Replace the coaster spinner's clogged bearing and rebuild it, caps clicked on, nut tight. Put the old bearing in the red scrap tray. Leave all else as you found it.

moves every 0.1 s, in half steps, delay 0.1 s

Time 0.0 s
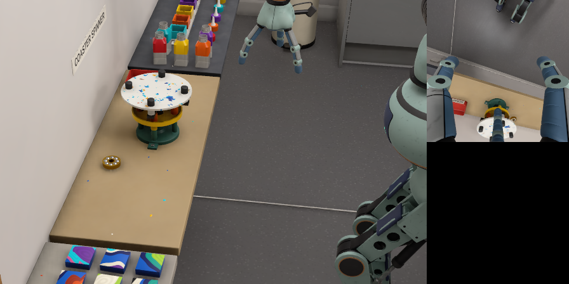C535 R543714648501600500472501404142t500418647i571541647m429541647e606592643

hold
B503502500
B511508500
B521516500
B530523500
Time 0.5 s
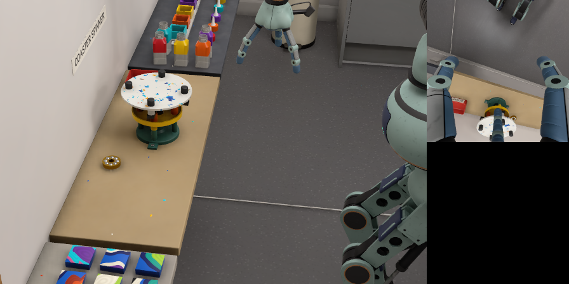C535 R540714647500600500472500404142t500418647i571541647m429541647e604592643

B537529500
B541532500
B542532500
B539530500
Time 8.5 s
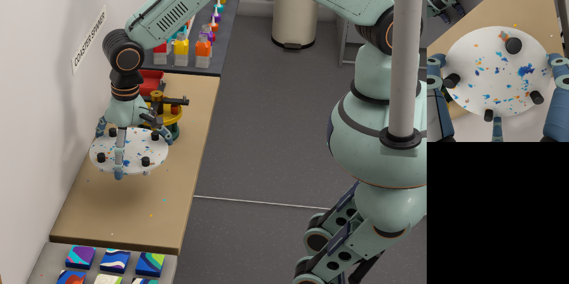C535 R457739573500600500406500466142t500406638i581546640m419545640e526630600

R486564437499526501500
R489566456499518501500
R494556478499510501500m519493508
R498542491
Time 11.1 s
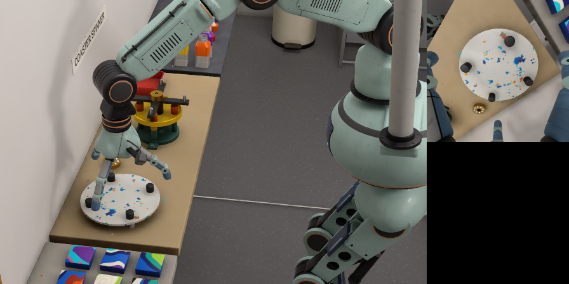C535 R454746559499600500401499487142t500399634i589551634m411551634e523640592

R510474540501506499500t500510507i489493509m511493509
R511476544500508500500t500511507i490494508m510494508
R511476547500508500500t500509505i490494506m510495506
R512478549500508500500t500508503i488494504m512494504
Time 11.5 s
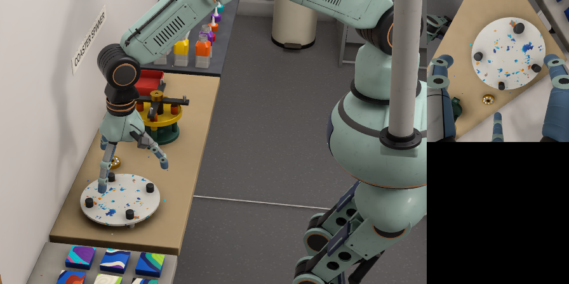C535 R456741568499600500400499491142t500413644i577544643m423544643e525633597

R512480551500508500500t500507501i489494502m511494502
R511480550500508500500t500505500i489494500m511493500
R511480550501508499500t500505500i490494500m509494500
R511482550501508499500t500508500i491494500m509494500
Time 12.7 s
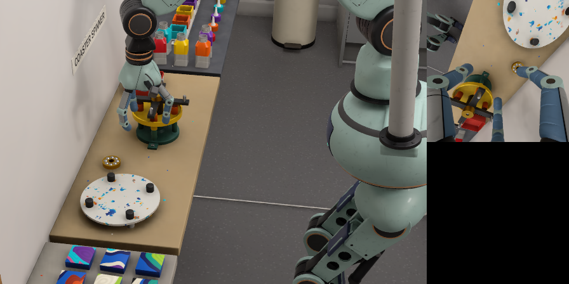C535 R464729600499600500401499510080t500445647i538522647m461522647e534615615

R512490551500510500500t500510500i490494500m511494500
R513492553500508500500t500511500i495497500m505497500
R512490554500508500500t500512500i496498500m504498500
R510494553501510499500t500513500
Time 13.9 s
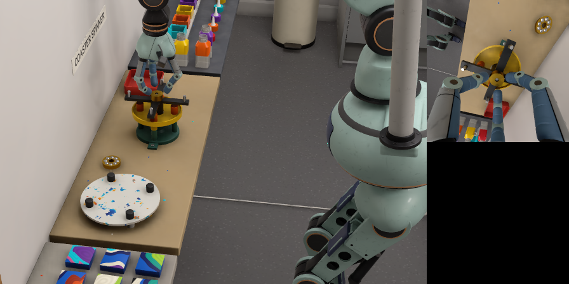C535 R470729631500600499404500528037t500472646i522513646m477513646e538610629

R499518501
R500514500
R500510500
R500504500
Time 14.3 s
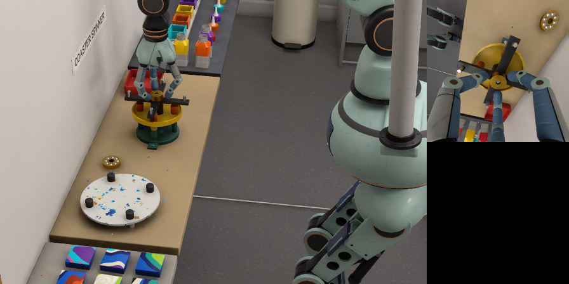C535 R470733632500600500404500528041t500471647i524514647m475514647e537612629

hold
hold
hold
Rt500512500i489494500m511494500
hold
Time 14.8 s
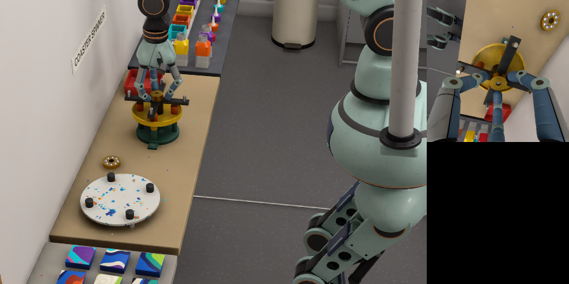C535 R470733632500600500404500528040t500472647i524514647m476514647e536613629

Rt500504499i497498499m503498499
Rt500506496i490494494m508496495
Rt500515492i480488487m519489488
Rt500516492i478487487m520489488
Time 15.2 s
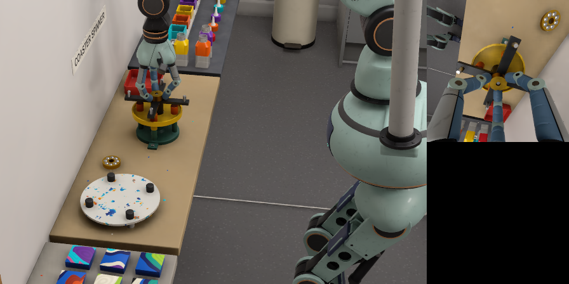C535 R470733632500600500404500528026t500479646i519511647m483510646e536613629

R500498500i479488488m518489489
R500498497
R500498497501494501500
R501498499501480501500m519490489
R500498500500464500500
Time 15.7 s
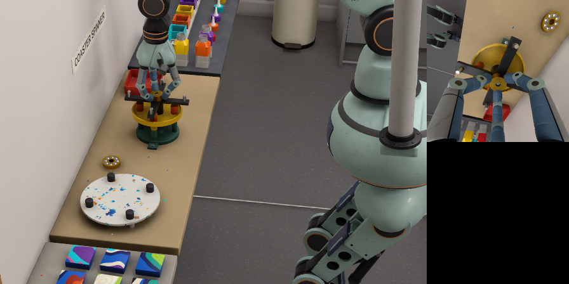C535 R470733632500600500403500525025t500480646i518511646m482509646e536613629

R500498500500446500500i481487489
R500498500500428500500t500517492i480484487m524490487
R500498500501408501500t500519490i479481484m528491484
R500498500501396501500t500521489i478477482m531493482
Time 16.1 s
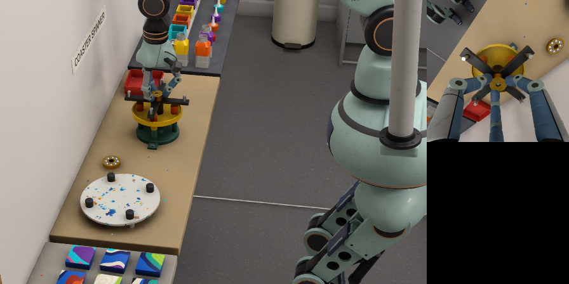C535 R470733632500600500402500480024t500480645i513515645m481503645e536613629

R500496497501392501500i481474482m531497483
R499496499500392500500i484471482m532500483
R499496499500394500500i484470482m533501483
R501496499501392501500
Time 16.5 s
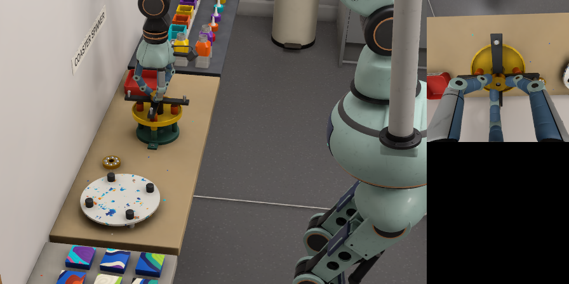C535 R470733632500600500446500416023t500481645i515515645m482504645e536613629

R504498496503394500500
R506498497503390500500m528497484
R507498499501392501500
R507498499501394501500
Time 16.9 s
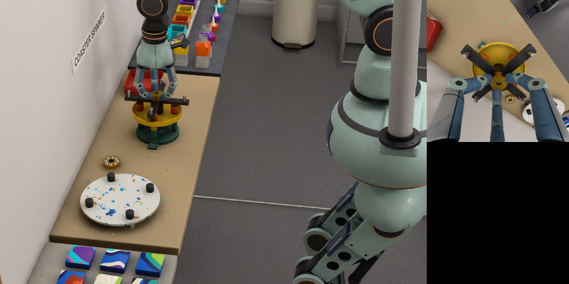C535 R469733631499600500522500402023t500481645i519512646m485507645e536613629

R507498502503392500500
R507498502503394500500
R506498503501394499500
R504498504500418500500i475475480m527497485
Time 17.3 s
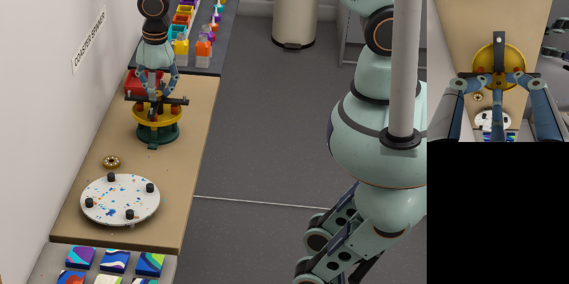C535 R470733631500600500585500448023t500480645i520511646m485507645e536613629

R504498504500460500500
R503498506501490501500
hold
hold
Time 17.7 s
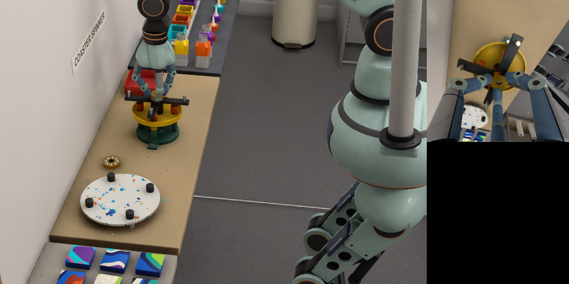C535 R470733631500600500597500474023t500481645i521511646m486508645e536613629

R501500501500500500500m526497486
hold
hold
Ri471478479m523497486
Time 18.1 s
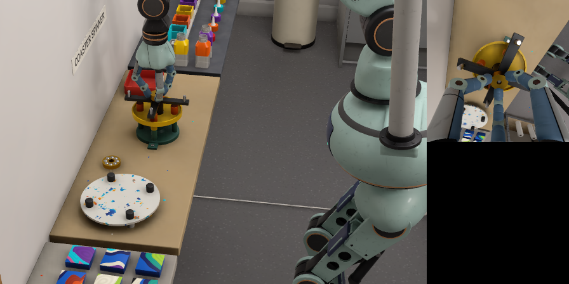C535 R470733630500600501597500474023t500481645i523509646m488509645e536613628

Rt500519490i472482482m519493488
R501498507t500509496i487490494m509498495
R504498510499504501500t500499500i500500501m499500500
R504498510499512501500t500497500i502500500m499502500
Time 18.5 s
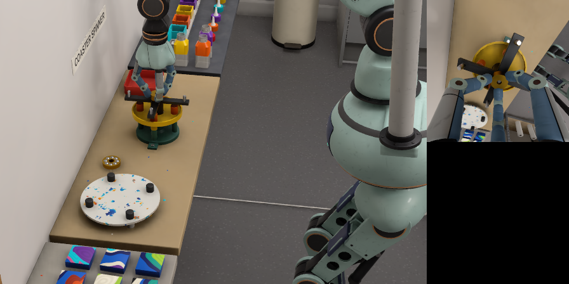C535 R470733630500600500597500474024t500480645i522510646m487509645e536613628

R502500509500522500500t500496500i505501500m498503500
R503500506499550499500t500495500i505503500m494505500
R501500501499586499500t500494500i501503500m493505500
R500500500499606499500t500496501m492505500
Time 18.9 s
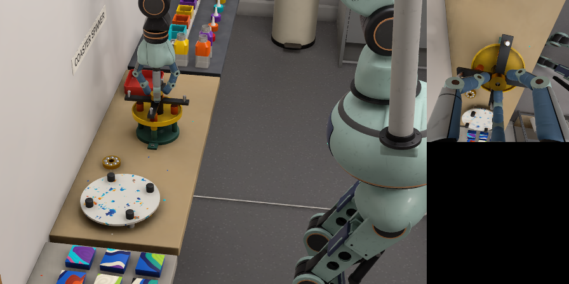C535 R470733632500600500586500449036t500474646i527512647m480513646e536612629

R501500499499610499500i498502500m496501501
R500500500500610500500
R500500500500608500500
R500502500497610500500
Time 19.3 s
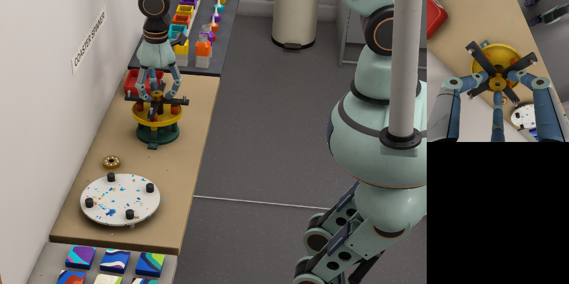C535 R470733632500600500521501402042t500471647i525514647m475515647e536612629

R500500500497608500500
R500500500499610499500
R500500500499610499500
R500500500500610500500
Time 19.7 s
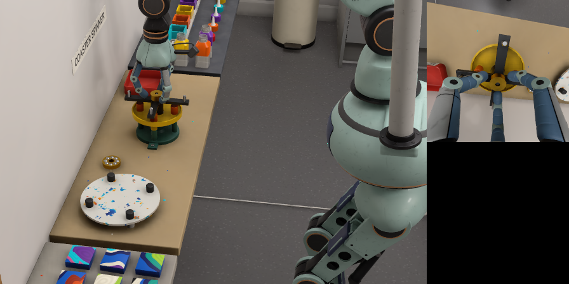C535 R470733632500600500443500418042t500471647i525514647m475514647e536612629

R500500500500610500500
R500500500497608500500
R500500500497608500500
R500500500499610499500
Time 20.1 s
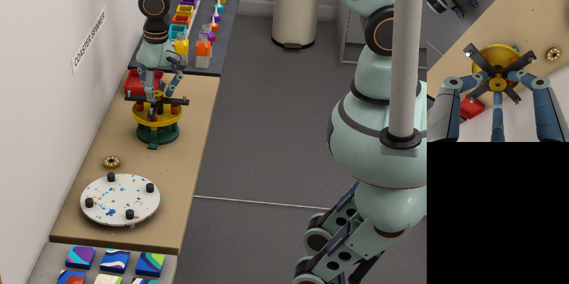C535 R470733632500600500401500485042t500471647i525514647m475514647e536612629

R500500500500610500500
R500500500500608500500
R500500500497608500500
R500500500497610500500
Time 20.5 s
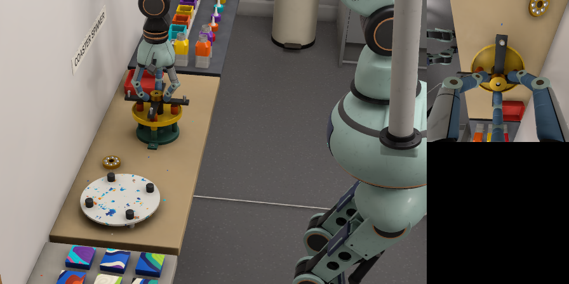C535 R470733631500600500421500561042t500471647i525514647m475514647e536612629

R500500500500612500500
R500500500500612500500
R500500500497610500500
R500500500497610500500
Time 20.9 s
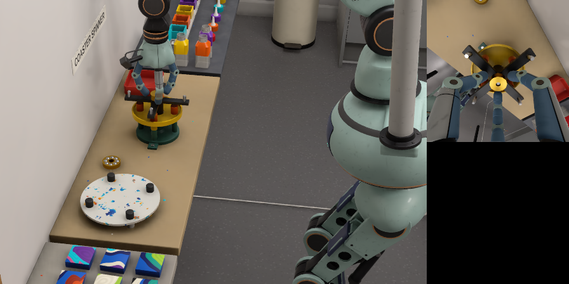C535 R470733631500600500492500600042t500471647i525514647m475514647e536613629

R500500500500610500500
R500500500500608500500
R500500500499608499500
R500500500497608500500
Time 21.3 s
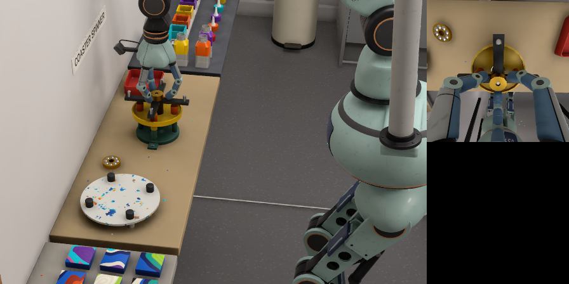C535 R470733632500600500567500575042t500471647i525514647m475514647e536612629

R500500500500610500500
R500500500500576500500
R500500500500534500500
hold
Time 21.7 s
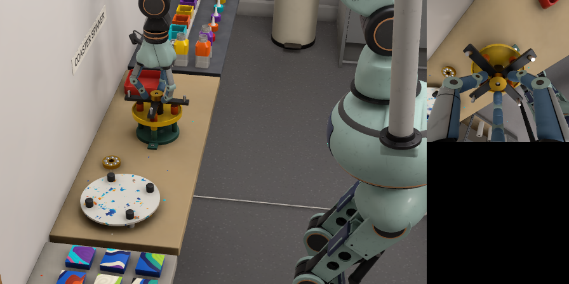C535 R470733632499600500598501519041t500471647i525514647m475514647e536612629

hold
R500500500500496500500t500503500i498499500m502499500
R500500500500494500500t500512500i490494500m511494500
R500500500500494500500t500512500i490494500
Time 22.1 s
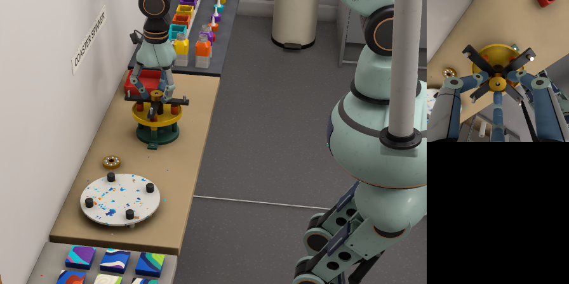C535 R470733632499600500598500519039t500473647i524514647m476514647e536612629

R500500500500486500500t500502499i497498499m503498499
R501500499500450500500t500506496i492495495m507496495
R501500499500410500500t500512493i486491491m514492491
R500500500501392501500t500515493i482489490m517491491
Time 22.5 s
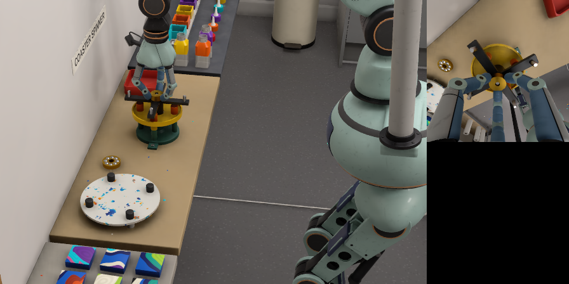C535 R470733632500600500590500544026t500479646i518511646m482510646e536612629

R500498500501388501500
R501498499503388500500i484489491
R500498500503392500500i484488491
R500498500500390500500
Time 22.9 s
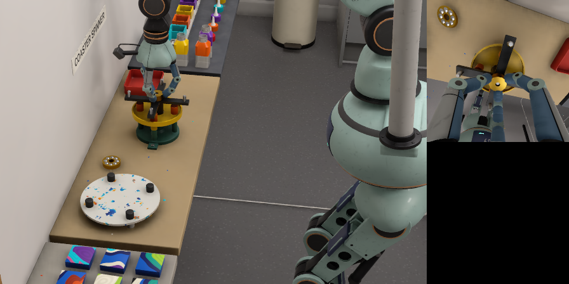C535 R470733632499600500529500596025t500480646i518511646m483510645e536612629

R501498499500388500500
R501498499501388501500
R501498499501388501500
R500498500503388500500
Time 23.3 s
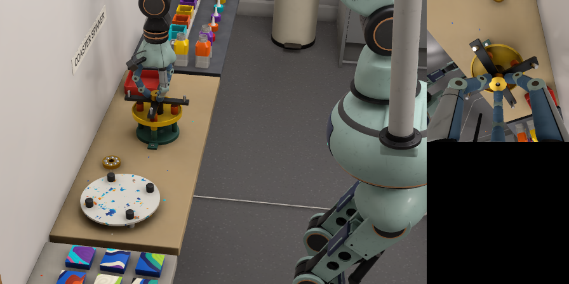C535 R470733632499600500448500586025t500480646i518511646m483511645e537612629

R500498500503390500500i483488490m515489492
R501498499501388499500
R501498499500390500500
R500498500501390501500
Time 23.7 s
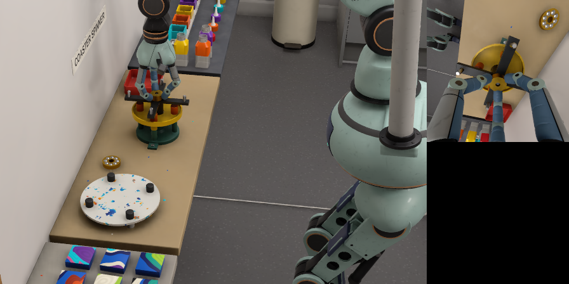C535 R470733632500600500402500520025t500480646i518511646m482510646e536613629

R501498501501388501500i485487490m516490491
R500498500503388500500
R500498500501390499500
R501498501500388500500
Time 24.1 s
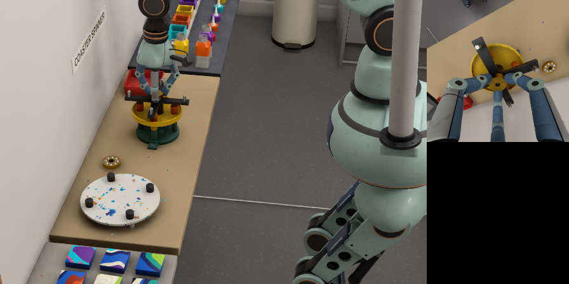C535 R470733631500600500419500442025t500480646i518511646m482510646e536612629

R501498501501390501500
R500498500501390501500
R500498500501390501500
R500498500501388501500
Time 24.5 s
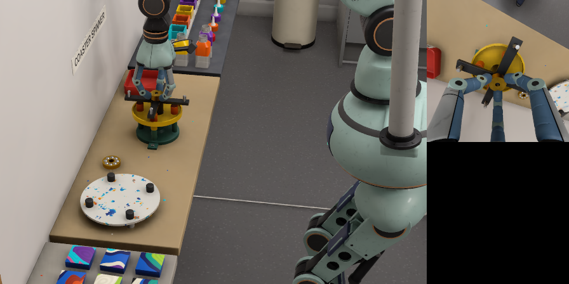C535 R470733632500600500487500401025t500480646i518511646m483510646e536612629

R500498500503390500500
R500498500503390500500
R500498500500388500500
R500498500500388500500
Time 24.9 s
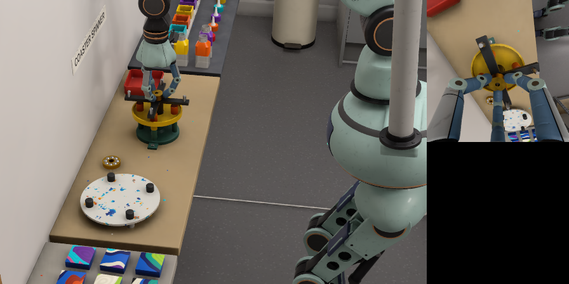C535 R470733632500600500564500423025t500479646i518511646m483510646e536612629

R500498500501396501500i485487491
R500498500501436501500
hold
R500498500500496500500
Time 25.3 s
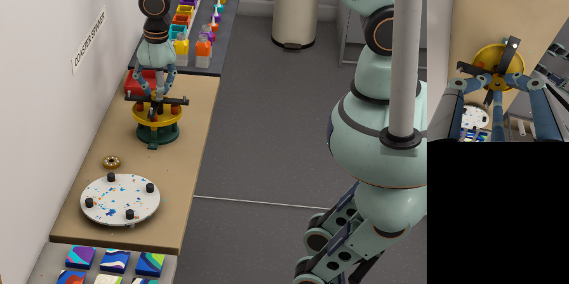C535 R470733632499600500596501473025t500479646i518510646m483510646e537612629

hold
Rt500511495i488490493m511492494
Rt500504498i496496498m504497498
R500498500500504500500t500499500i501501500m499501500
R500498500500512500500t500497500i503502500m497502500
R500498500500528500500t500495500i504502500m496502500
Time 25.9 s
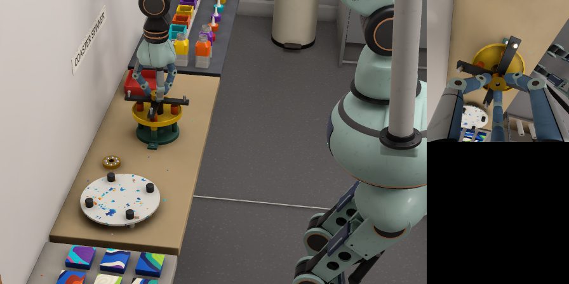C535 R470733632499600500596501472027t500478646i519511646m482511646e537612629

R500500500499560499500t500494500i505502500m494503500
R500500500499590499500t500496500m496502500
R500500500500606500500
R500500500500610500500
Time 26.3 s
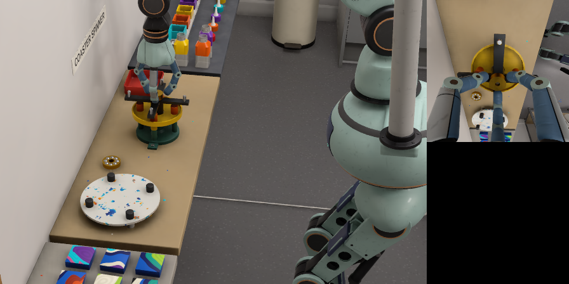C535 R470733632500600500576500435039t500472646i524513646m476514646e537612629

R500500500497612500500m499500501
R500500500497610500500t500500501
R500500500499608499500i500501500
R500500500499610499500
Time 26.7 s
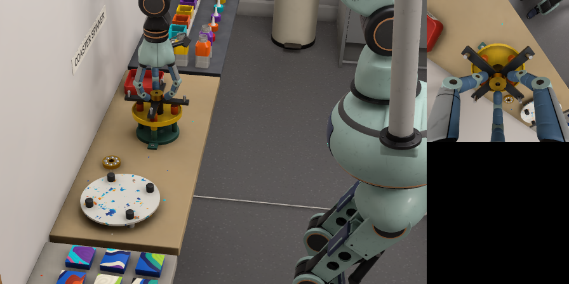C535 R470733632499600500505500400041t500472646i525514646m475514647e537612629

R500500500499608499500
R500500500500610500500
R500500500500612500500
R500500500497608500500
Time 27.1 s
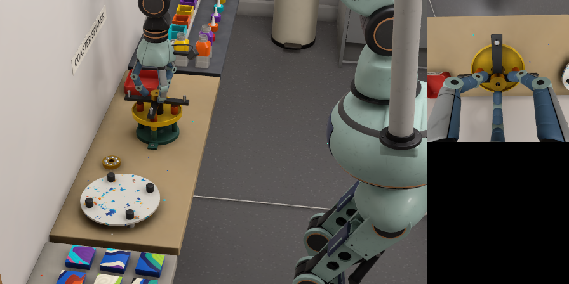C535 R470733632500600500430500428041t500472647i525514646m475514647e537612629

R500500500497610500500
R500500500499612499500
R500500500499610499500
R500500500499610501500
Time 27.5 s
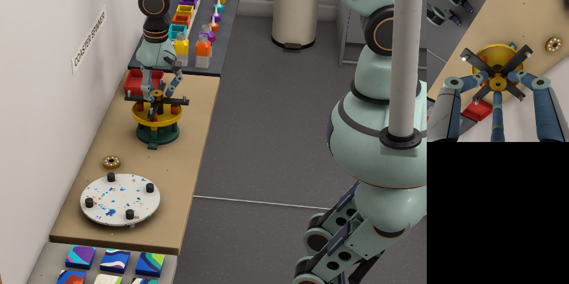C535 R470733632500600500400500501041t500472647i525515646m475514647e537612629

R500500500499610501500
R500500500499610499500
R500500500499610499500
R500500500500610500500
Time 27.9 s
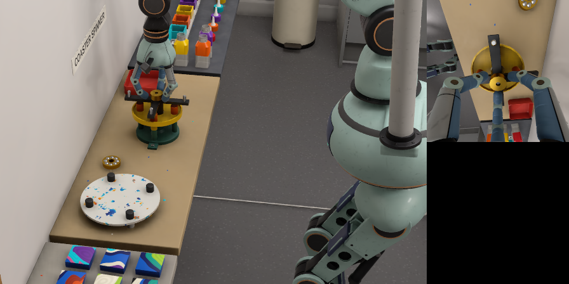C535 R470733632500600500433500574041t500472647i525515646m475514647e537612629

R500500500499610501500
R500500500497608500500
R500500500499608499500
R500500500499608499500
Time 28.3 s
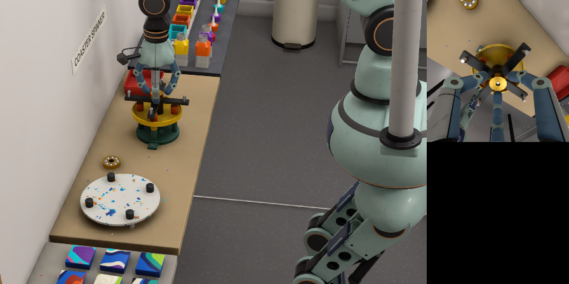C535 R470733632499600500508500600041t500472647i525515646m475514647e537612629

R500500500500608500500
R500500500500610500500
R501500499499610501500
R500500500497602500500
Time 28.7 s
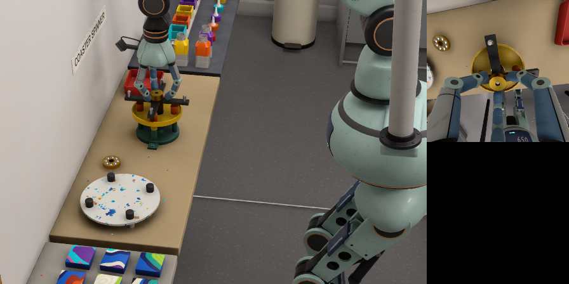C535 R470733632500600500578500562041t500472647i525515646m475514647e537612629

R500500500499566499500
hold
hold
hold
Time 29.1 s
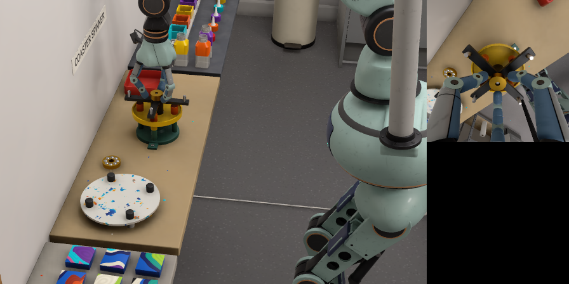C535 R470733632500600500598500518041t500472647i525515646m475514647e537612629

R500500500500498500500t500513500i491494501m511494500
R500500500500496500500
R500500500500494500500t500507499i490494500m507496499
R501500501500484500500i498499499
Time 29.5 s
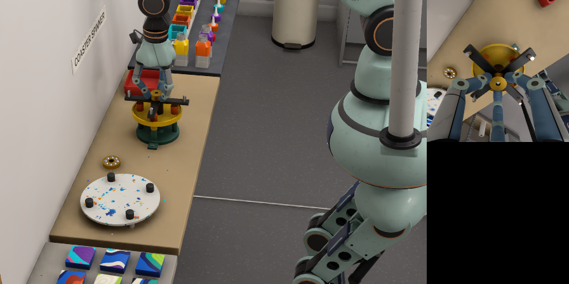C535 R470733631500600500598500520027t500479648i519511648m481511648e537612629

R501502501501448501500t500510496i491495495m510495495
R500500500501412501500t500516493i485491491m518491491
R500500500501394499500t500520491i481488489m523489488
R501500501501388499500i481487489
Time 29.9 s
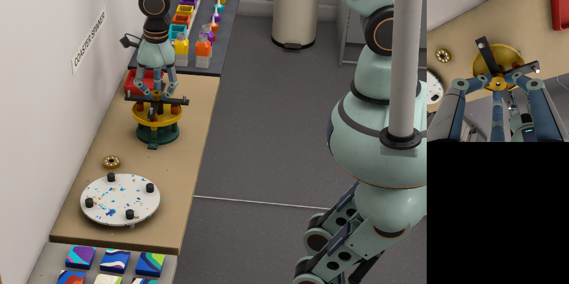C535 R470733631499600500579500561025t500480647i518511647m482509647e537612629

R501498501501388501500t500518492
R501498501501388501500
R500498500501388501500
R500498500500388500500
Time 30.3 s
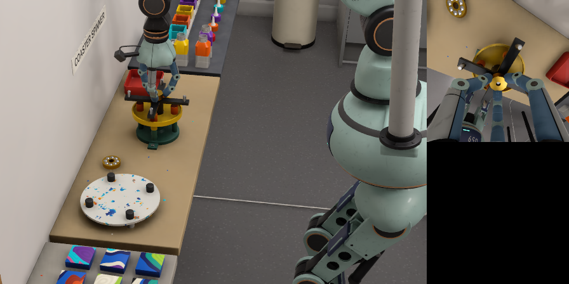C535 R471733631499600500508500600024t500481647i518511647m482510647e537612629

R499498501500390500500
R499500501501388501500
R500498500501392501500
R500498500503388500500
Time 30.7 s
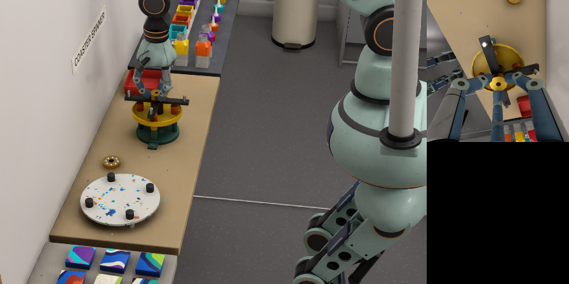C535 R471733632499600500432500574024t500481647i518511647m482510647e537612629

R499500499503390500500
R499498499501390501500
R499498499501390501500
R499500499501388501500
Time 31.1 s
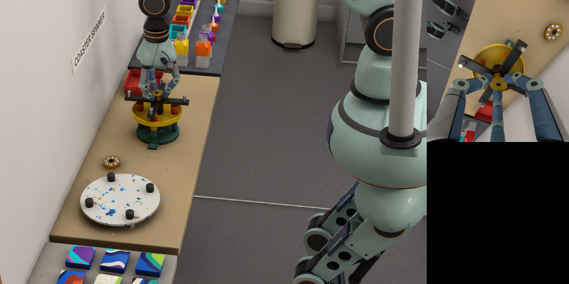C535 R471733632499600500400499500024t500481647i518511647m482510647e537612629

R499498499500390500500i481486488
R500498497500390500500
R500500497501390501500
R500498497501390501500
